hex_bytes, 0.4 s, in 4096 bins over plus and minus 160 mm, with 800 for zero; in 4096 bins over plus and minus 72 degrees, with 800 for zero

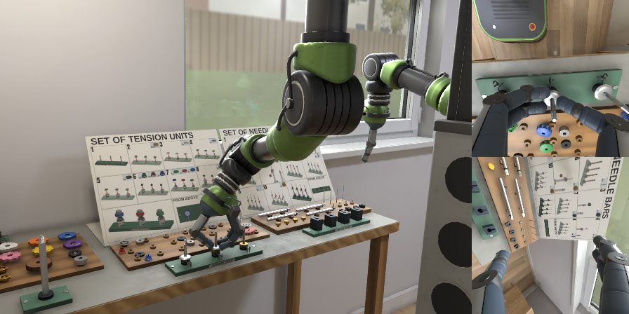R 358 167 1231, -28 72 64, -40 -69 60, 126, tips 0 -75 146, 12 74 147, -12 74 147. L -38 394 911, -4 100 -2, -91 -4 -41, 10, tips 0 17 128, 12 -9 131, -12 -11 130. Base. Camera 423, 0 19 98, 100 -2 0

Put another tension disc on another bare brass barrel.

8008008008008008000008008008008008008008008008008077F6825800800800F2E800800800800800800800800800800800800
